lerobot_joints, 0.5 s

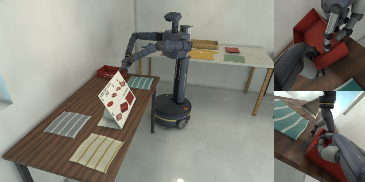R joints 85 57 -108 104 66 -12 18, 577 -158 841, 25 25 -93, 67 66 36, 0, tips 33 78 94, 28 110 121, 5 40 64, -10 38 58, -22 37 55. L joints 101 -2 -136 59 -41 23 163, 648 -73 824, 0 0 -100, -60 80 0, 29, tips 14 -25 125, 21 -69 125, 4 -68 125, -13 -70 121, -27 -71 109. Torso joints 620. Base. Camera 1477 1629 1703, -43 -75 -50, -86 51 -1
{"right_j1.pos": 85.3, "right_j2.pos": 56.9, "right_j3.pos": -108.2, "right_j4.pos": 103.6, "right_j5.pos": 66.0, "right_j6.pos": -11.9, "right_j7.pos": 17.9, "right_grip.pos": 0, "right_thumb_x.pos": 33.0, "right_thumb_y.pos": 78.2, "right_thumb_z.pos": 94.0, "right_index_x.pos": 28.5, "right_index_y.pos": 110.2, "right_index_z.pos": 121.3, "right_middle_x.pos": 5.4, "right_middle_y.pos": 39.9, "right_middle_z.pos": 63.7, "right_ring_x.pos": -10.0, "right_ring_y.pos": 38.0, "right_ring_z.pos": 58.5, "right_little_x.pos": -22.1, "right_little_y.pos": 37.4, "right_little_z.pos": 54.6, "left_j1.pos": 100.6, "left_j2.pos": -1.6, "left_j3.pos": -135.9, "left_j4.pos": 59.2, "left_j5.pos": -40.8, "left_j6.pos": 22.8, "left_j7.pos": 162.9, "left_grip.pos": 30, "left_thumb_x.pos": 14.3, "left_thumb_y.pos": -24.8, "left_thumb_z.pos": 124.6, "left_index_x.pos": 21.1, "left_index_y.pos": -68.9, "left_index_z.pos": 124.9, "left_middle_x.pos": 3.7, "left_middle_y.pos": -68.5, "left_middle_z.pos": 125.2, "left_ring_x.pos": -12.6, "left_ring_y.pos": -69.6, "left_ring_z.pos": 121.2, "left_little_x.pos": -27.2, "left_little_y.pos": -71.0, "left_little_z.pos": 109.0, "t1.pos": 619.7, "forward.pos": 0.0, "left.pos": 0.0, "turn_left.pos": 0.0}

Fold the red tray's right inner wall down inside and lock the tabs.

{"right_j1.pos": 86.5, "right_j2.pos": 56.1, "right_j3.pos": -109.7, "right_j4.pos": 103.3, "right_j5.pos": 67.8, "right_j6.pos": -14.0, "right_j7.pos": 16.8, "right_grip.pos": 0, "right_thumb_x.pos": 33.0, "right_thumb_y.pos": 78.1, "right_thumb_z.pos": 93.9, "right_index_x.pos": 26.5, "right_index_y.pos": 83.8, "right_index_z.pos": 126.5, "right_middle_x.pos": 5.4, "right_middle_y.pos": 40.0, "right_middle_z.pos": 64.4, "right_ring_x.pos": -10.1, "right_ring_y.pos": 38.1, "right_ring_z.pos": 58.3, "right_little_x.pos": -21.4, "right_little_y.pos": 37.3, "right_little_z.pos": 55.2, "left_j1.pos": 100.5, "left_j2.pos": -1.8, "left_j3.pos": -135.8, "left_j4.pos": 58.8, "left_j5.pos": -40.8, "left_j6.pos": 23.0, "left_j7.pos": 162.8, "left_grip.pos": 30, "left_thumb_x.pos": 14.5, "left_thumb_y.pos": -25.0, "left_thumb_z.pos": 124.2, "left_index_x.pos": 21.0, "left_index_y.pos": -68.9, "left_index_z.pos": 124.9, "left_middle_x.pos": 3.7, "left_middle_y.pos": -68.6, "left_middle_z.pos": 125.2, "left_ring_x.pos": -12.6, "left_ring_y.pos": -69.7, "left_ring_z.pos": 121.2, "left_little_x.pos": -27.2, "left_little_y.pos": -71.2, "left_little_z.pos": 109.0, "t1.pos": 619.2, "forward.pos": 0.0, "left.pos": 0.0, "turn_left.pos": 0.0}
